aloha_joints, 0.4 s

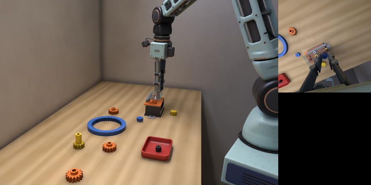R joints -19 19 -40 105 13 61 144, 464 -108 103, 0 0 -100, 18 -98 0, 23. Torso joints 275. Base. Camera -37 765 397, 54 -78 -31, -82 -58 3
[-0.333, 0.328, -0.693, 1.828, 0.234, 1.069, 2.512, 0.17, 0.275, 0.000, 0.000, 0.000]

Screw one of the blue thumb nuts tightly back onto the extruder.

[-0.287, 0.321, -0.637, 1.825, 0.214, 1.069, 2.254, 0.28, 0.275, 0.000, 0.000, 0.000]
